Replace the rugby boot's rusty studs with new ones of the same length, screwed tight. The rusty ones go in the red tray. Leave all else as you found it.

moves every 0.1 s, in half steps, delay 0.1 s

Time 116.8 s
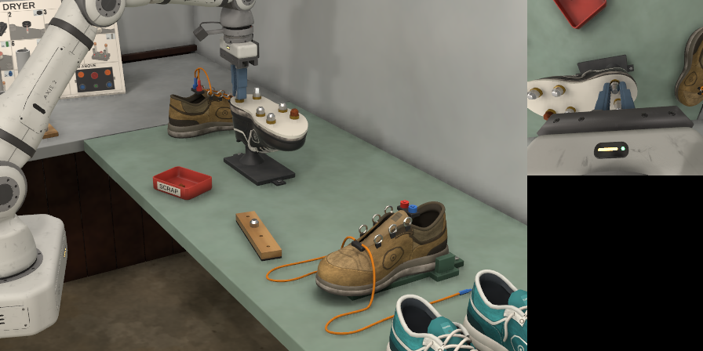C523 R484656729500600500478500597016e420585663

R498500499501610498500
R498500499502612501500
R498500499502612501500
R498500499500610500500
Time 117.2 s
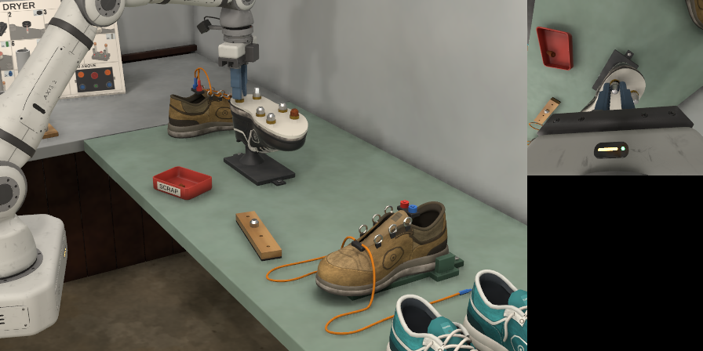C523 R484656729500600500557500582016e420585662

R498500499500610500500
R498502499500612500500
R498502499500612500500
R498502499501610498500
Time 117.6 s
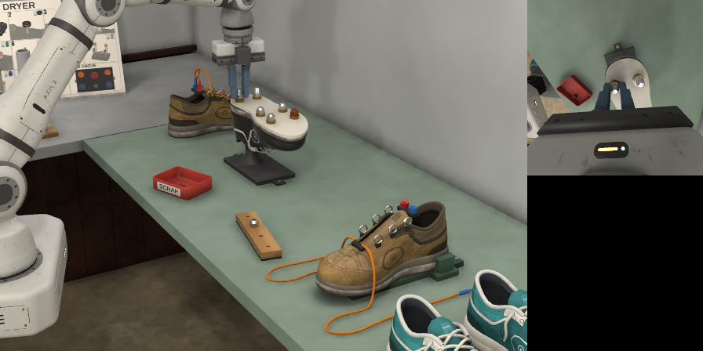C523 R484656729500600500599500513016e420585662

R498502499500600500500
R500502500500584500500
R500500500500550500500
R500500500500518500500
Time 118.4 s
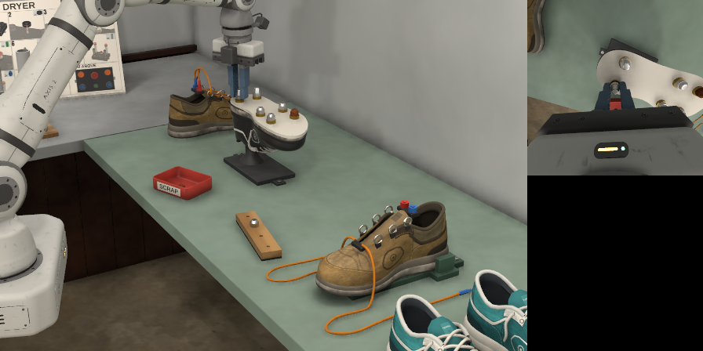C523 R484656729500600500583500445016e420585662

R500498500500430500500
R500498500500404500500
R500500500500392500500
R500498500500390500500
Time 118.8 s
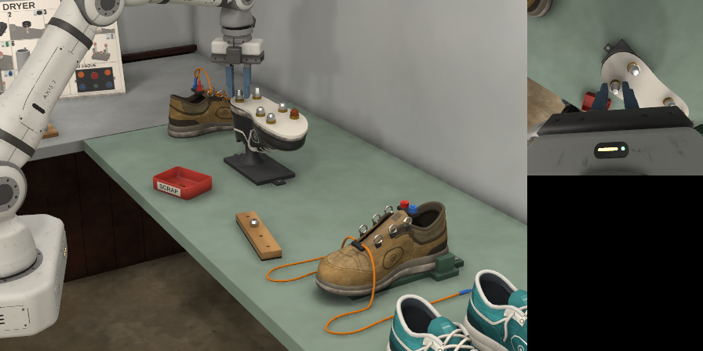C523 R484656729500600500600500500025e420585662

R500498500500388500500
R500500500500388500500
R500500500500388500500
R500500500500388500500
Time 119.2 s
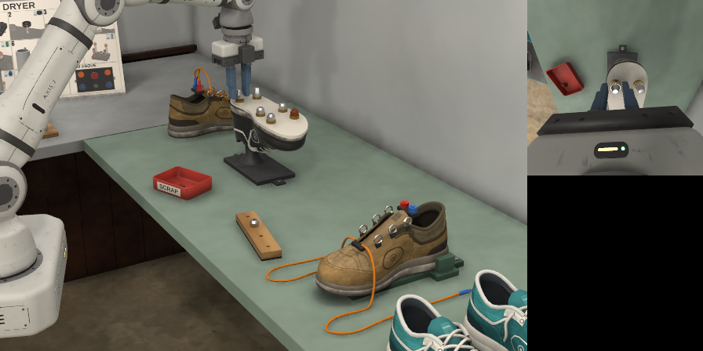C523 R484656729500600500567500575025e420585662

R500500500500390500500
R500500500500390500500
R500500500498388499500
R498500499498388499500
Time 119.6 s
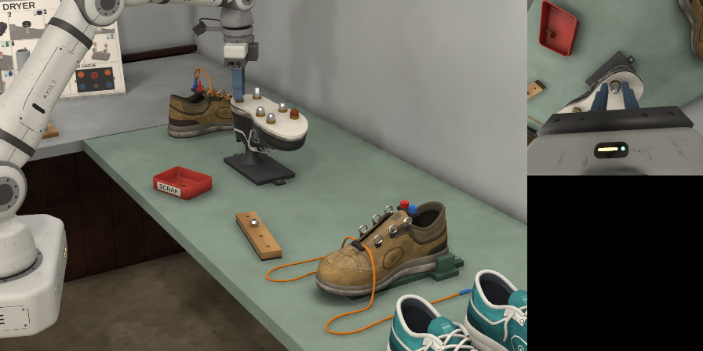C523 R484656729500600500490500599025e420585662

R498498499500390500500
R500498500500390500500
R500500500500388500500
R500500500500388500500
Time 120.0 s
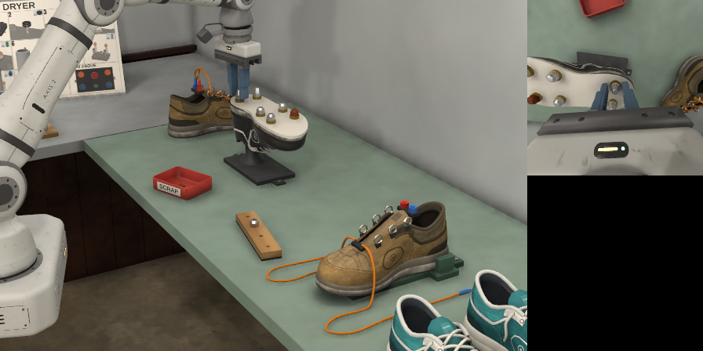C523 R484656729500600500419500559025e420585662

R500500500500388500500
R500500500500388500500
R500500500498390499500
R500498500498390499500
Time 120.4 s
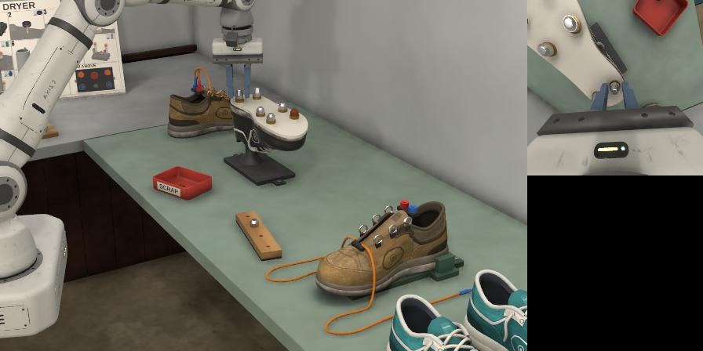C523 R484656729500600500402500479025e420585662

R500498500500388500500
R500500500500388500500
R498500499500390500500
R498500499500390500500
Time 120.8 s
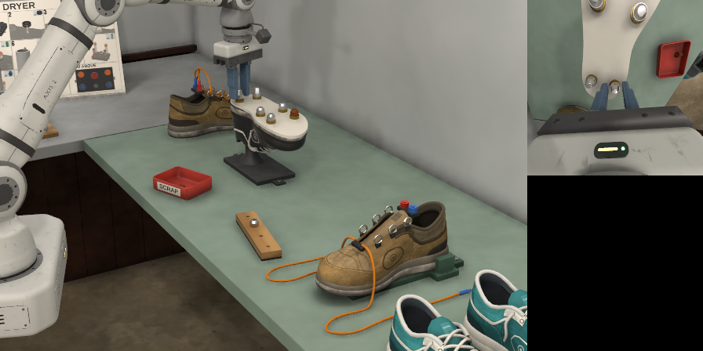C523 R484656729500600500449500414025e420585662

R500500500500388500500
R500500500500390500500
R500500500500400500500
R500498500500414500500
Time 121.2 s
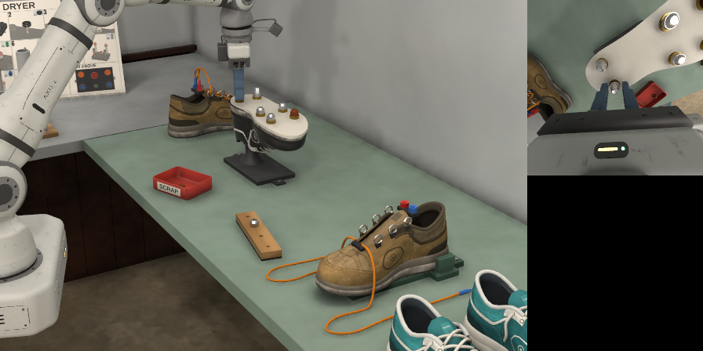C523 R484656729500600500528500404025e420585662

R500498500500448500500
hold
hold
hold
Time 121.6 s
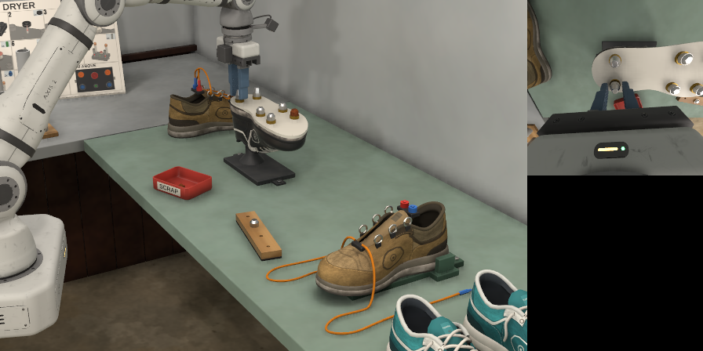C523 R484656729500600500557500418025e420585662

R500500500500516500475
R500500500500538500500
R500500500500570500500
R500500500500596500500
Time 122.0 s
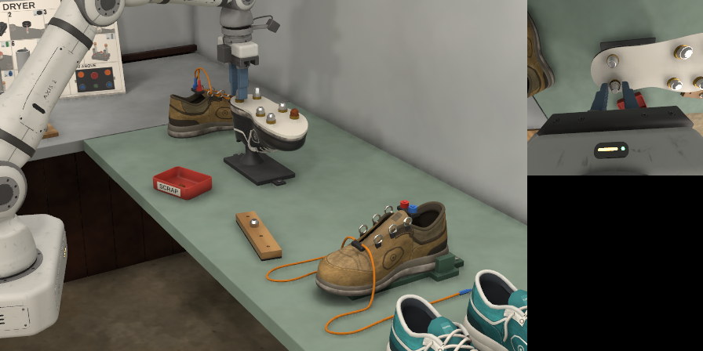C523 R484656729500600500545500411025e420585662

R500500500500608500500
R500500500500610500500
R501500498500612500500
R501500498500612500500
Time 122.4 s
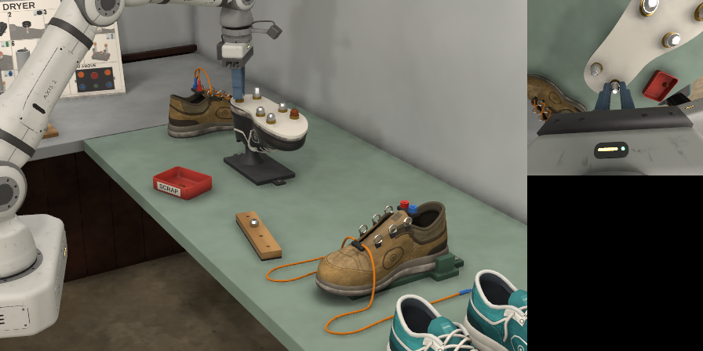C523 R484656729500600500461500408016e420585662

R501500498500612500500
R501500498500612500500
R499500497500610500500
R499500497500610500500
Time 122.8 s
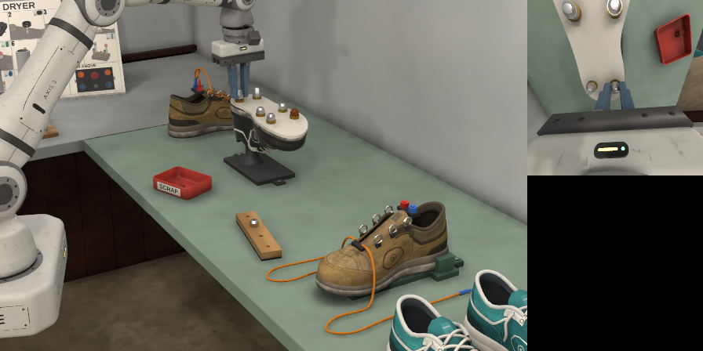C523 R484656729500600500405500467016e420585662

R499500497500612500500
R499500497500612500500
R498500496500612500500
R497500498500612500500
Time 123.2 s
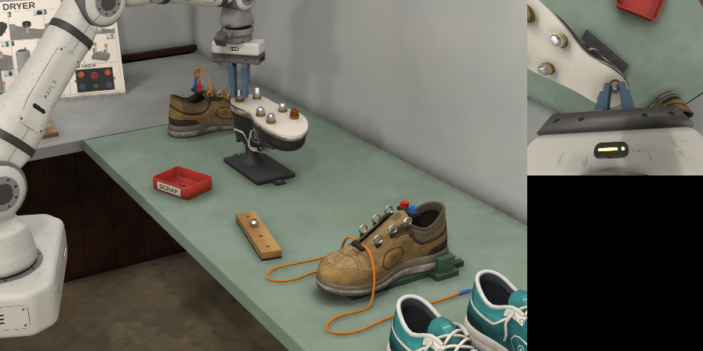C523 R484656729500600500412500548016e420585662

R497500498500612500500
R497500498500610500500
R497500498499610502500
R497500498499612502500
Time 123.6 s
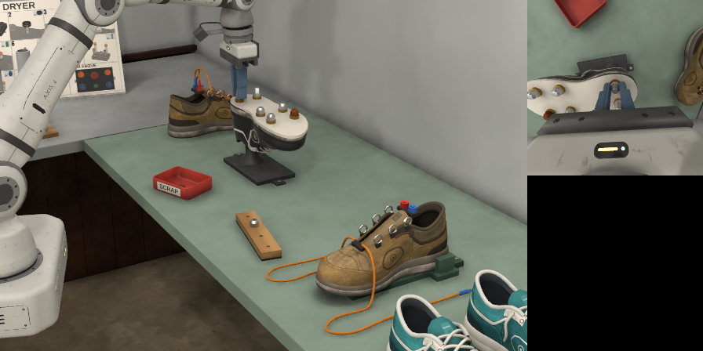C523 R484656729500600500477500597016e420585662

R497500498500612500500
R497500501500610500500
R497500501502610501500
R497500501502612501500
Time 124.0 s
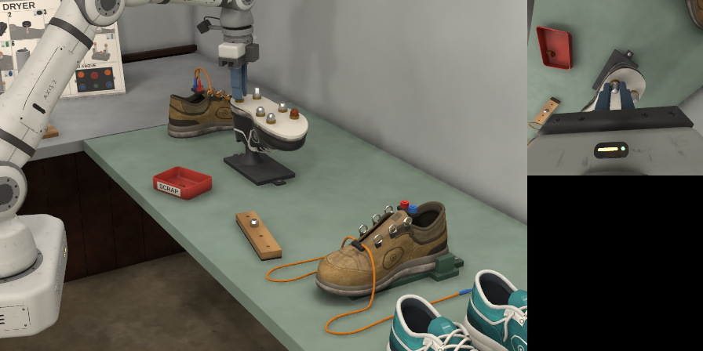C523 R484656729500600500548500588016e420585662

R497500501502612501500
R497500501500612500500
R497500501500612500500
R497500501500610500500
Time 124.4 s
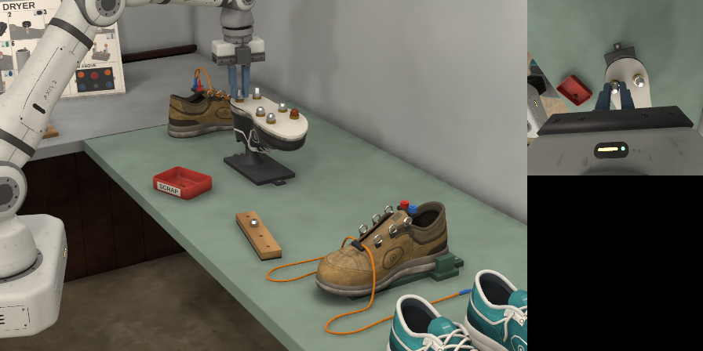C523 R484656729500600499599500513016e420585662

R497500501501600498500
R499500502501584498500
R499500502500550500500
R499500502500518500500
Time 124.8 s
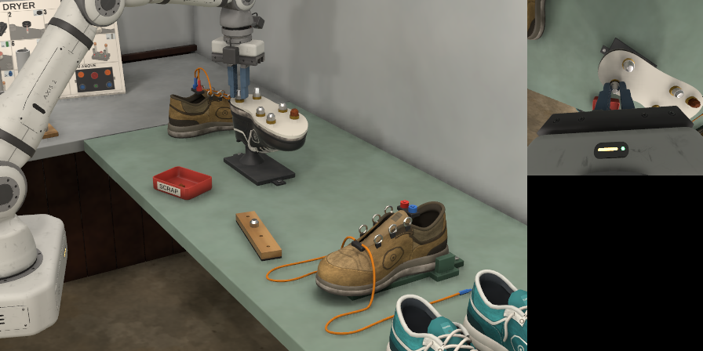C523 R484656729500600500585500448016e420585662

hold
hold
R499500502500482500510
R499500502500462500509
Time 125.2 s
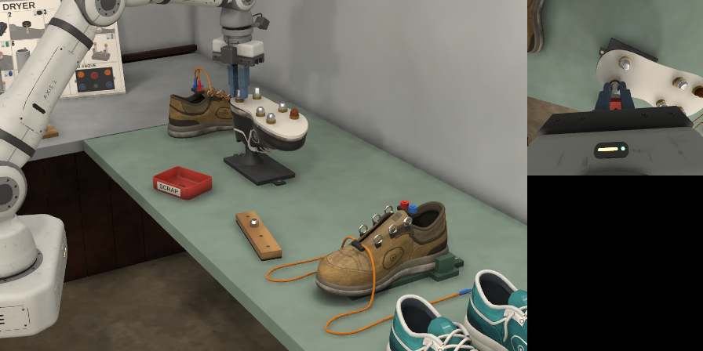C523 R484656729500600500584500446016e420585662

R500500500500430500500
R501500498500402500500
R500500500500392500500
R500500500500390500500
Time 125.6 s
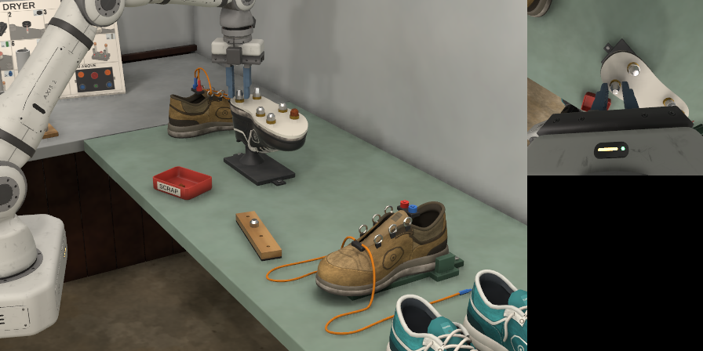C523 R484657729500600500600500501025e420585662

R500498500500388500500
R500498500500388500500
R500500500500388500500
R498500499500390500500
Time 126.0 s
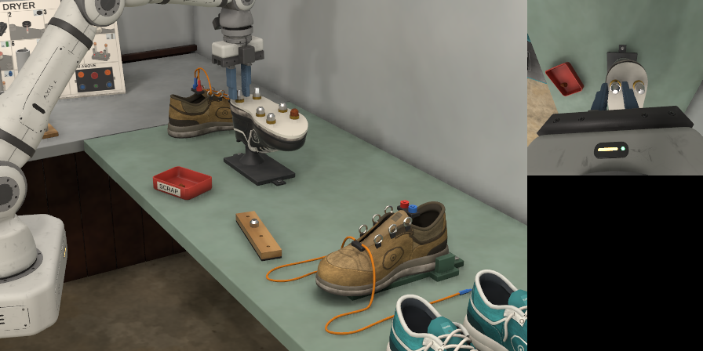C523 R484656729500600500567500575025e420585662

R500500500500390500500
R500498500500388500500
R500500500500388500500
R500500500500390500500
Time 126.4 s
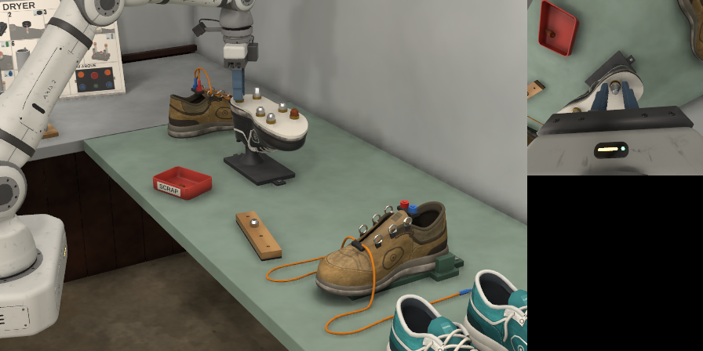C523 R484656729500600500489500599025e420585662

R500500500498390499500
R500500500498388499500
R498498499500388500500
R500498500500388500500
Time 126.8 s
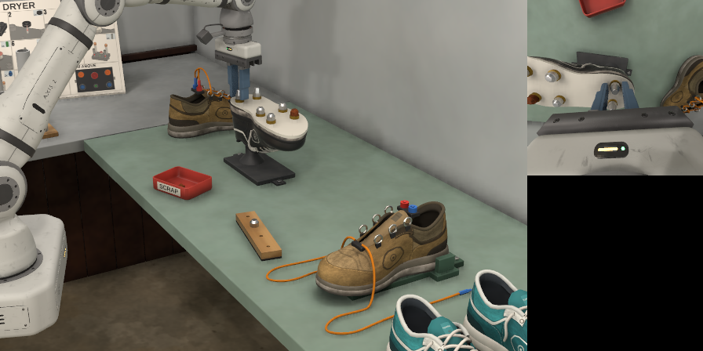C523 R484657729500600500426500567025e420585662

R500500500500388500500
R500500500498390499500
R500500500498390499500
R500500500500388500500
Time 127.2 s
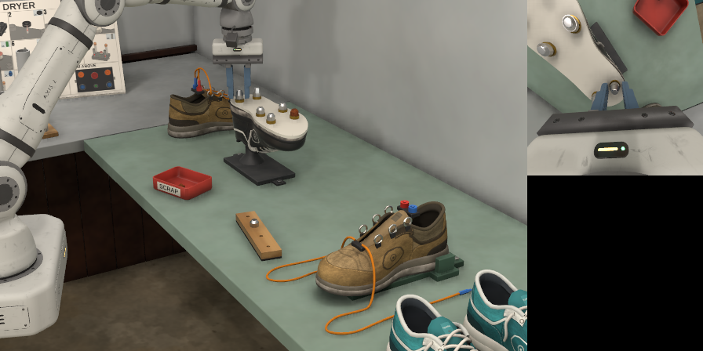C523 R484656729500600500402500480025e420585662

R500500500500388500500
R498498499500390500500
R498498499500390500500
R500500500500388500500
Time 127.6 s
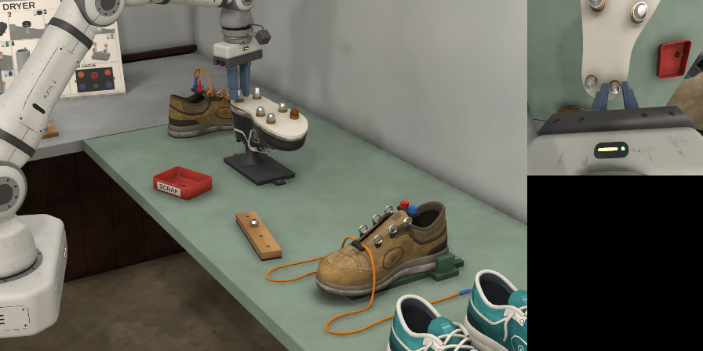C523 R484656729500600500449500414025e420585662

R500500500500388500500
R500500500500390500500
R500500500500400500500
R500500500500416500500
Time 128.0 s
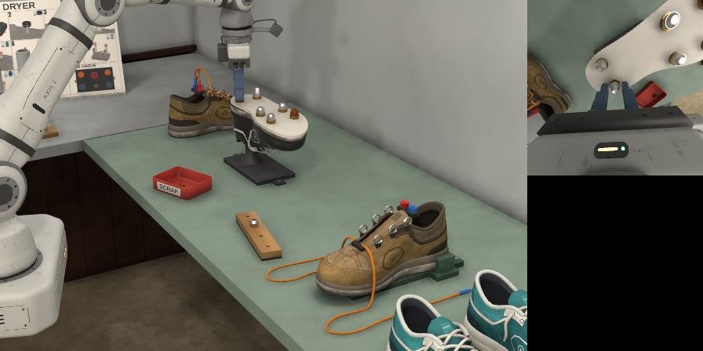C523 R484656729500600500520500402025e420585662

R500500500500448500500
hold
hold
hold
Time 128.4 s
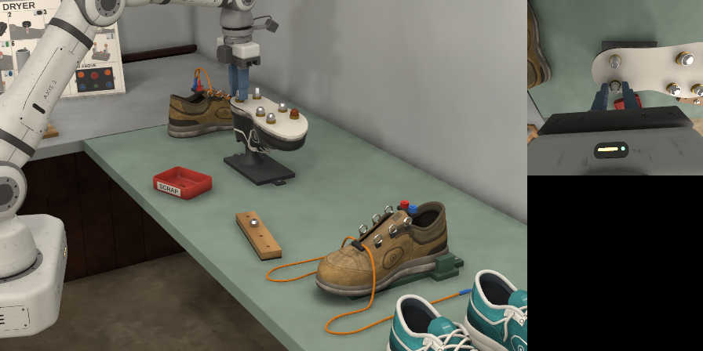C523 R484657729499600500557500418025e420585662

R498498499500516500475
R498498499500538500500
R500498500500570500500
R500498500500596500500
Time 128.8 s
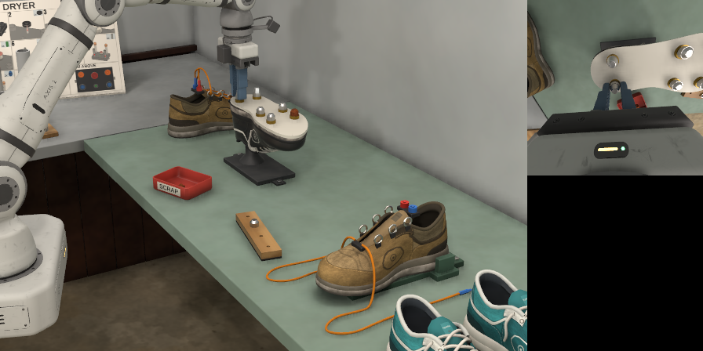C523 R484656729499600500546500411017e420585662

R500498500500608500500
R500498500500612500500
R501498498500612500500
R501498498500612500500
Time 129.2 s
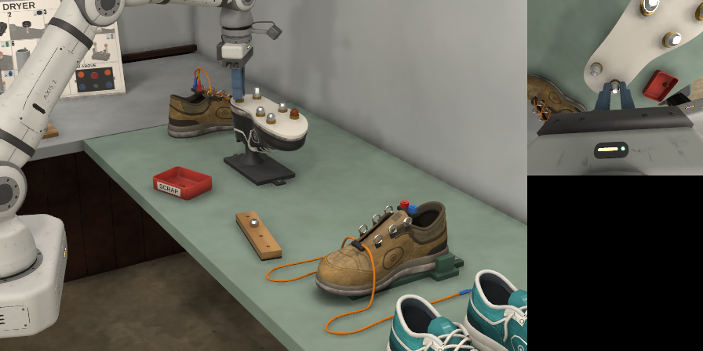C523 R484656729500600500461500408016e420585662

R501500498500612500500
R499500497500610500500
R499500497500610500500
R499500497500612500500
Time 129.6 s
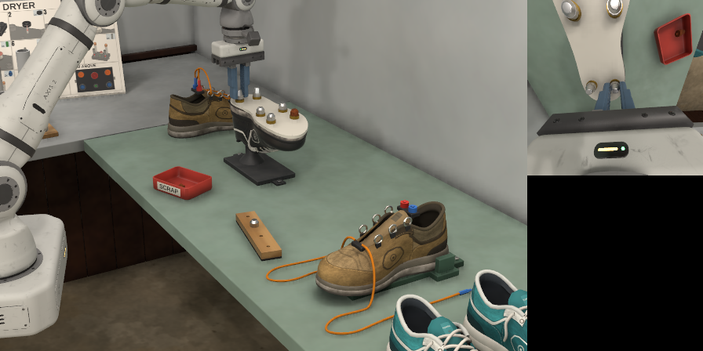C523 R484656729500600500410500457016e420585662

R499500497500612500500
R498500496500612500500
R498500496500612500500
R498500496499610502500
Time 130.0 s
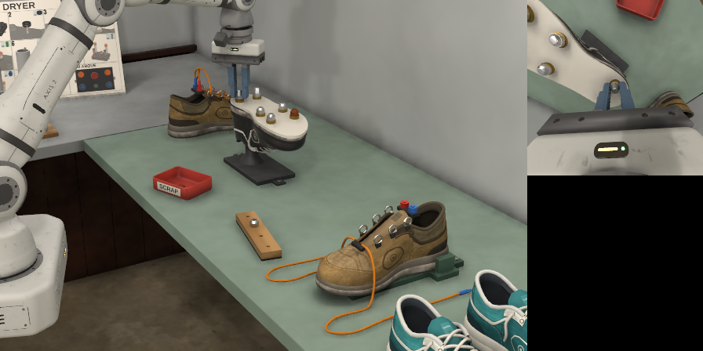C523 R484656729500600501412500548016e420585662

R497500498499610502500
R497500498499612502500
R497500498502612501500
R497500498502612501500
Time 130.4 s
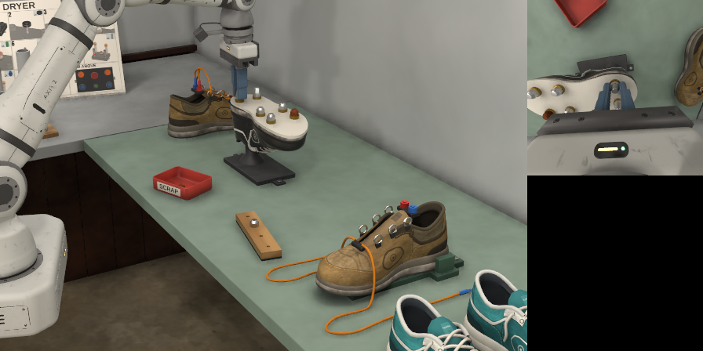C523 R485657729500600500477500597016e420585662

R496500500501612503500
R496500500501610503500
R496500500502610501500
R496500500500612500500
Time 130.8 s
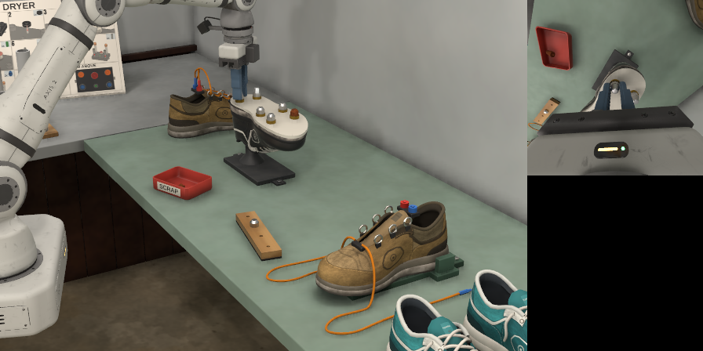C523 R484657729500600500556500583016e420585662

R497500501500612500500
R497500501502610501500
R497500501502610501500
R497500501500610500500
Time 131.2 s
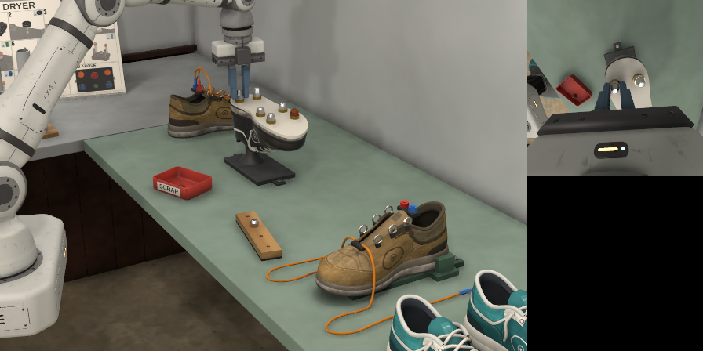C523 R484657729500600500599500514016e420585662

R499500502500602500500
R499500502500586500500
R499500502500550500500
R499500502500518500500
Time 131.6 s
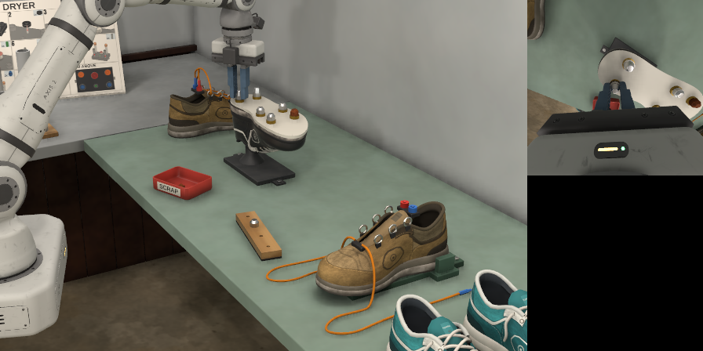C523 R484657729500600499587500452016e420585662

hold
hold
R499500502500482500510
R499500502500460500509
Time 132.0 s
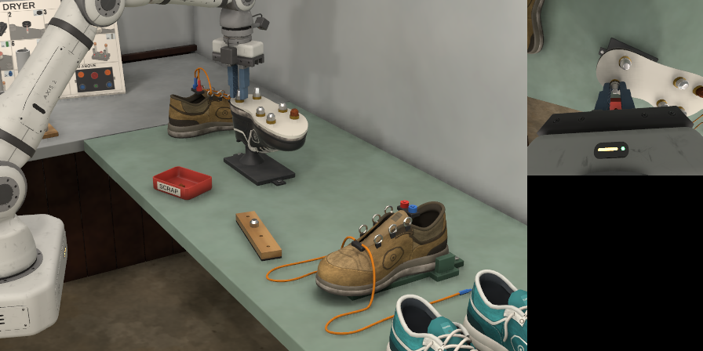C523 R484657729500600499584500446016e420585662

R499500502500430500500
R500500500500404500500
R501498498500392500500
R500498500500388500500
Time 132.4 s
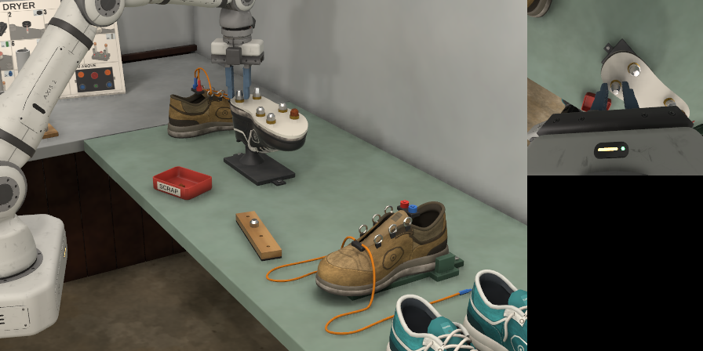C523 R484657729500600500599500490025e420585662

R500500500500388500500
R500500500500388500500
R500500500500388500500
R500500500500390500500
